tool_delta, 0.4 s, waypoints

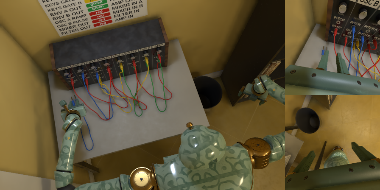R 523 1425 516, 1 100 0, 88 -1 -47, 110. L -418 1254 449, -22 64 74, 96 0 28, 23. Base. Camera 2227, -5 93 36, 100 6 0

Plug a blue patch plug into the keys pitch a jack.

R500500500 L427506499506499494500 B500500500
